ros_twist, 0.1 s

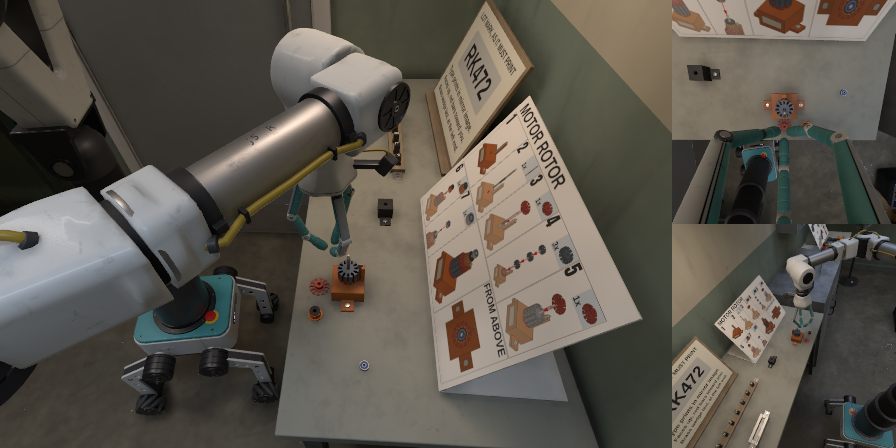R 475 -263 131, 1 0 -100, -62 -78 -1, 10, tips 0 -12 199, 10 5 199, -9 5 199. Base. Camera 463 -639 610, 4 66 -75, 100 -9 -3

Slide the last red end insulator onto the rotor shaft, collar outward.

twist: {linear: {x: -0.030, y: 0.006, z: -0.162}, angular: {x: 0.00, y: 0.00, z: 0.00}}
gripper: {position: 0.024}
thumb: {thumb_x: 0.000, thumb_y: 0.000, thumb_z: 0.000}
index: {index_x: 0.000, index_y: 0.000, index_z: 0.000}
middle: {middle_x: 0.000, middle_y: 0.000, middle_z: 0.000}
cmd_vel: {linear: {x: 0.000, y: 0.000}, angular: {z: 0.00}}
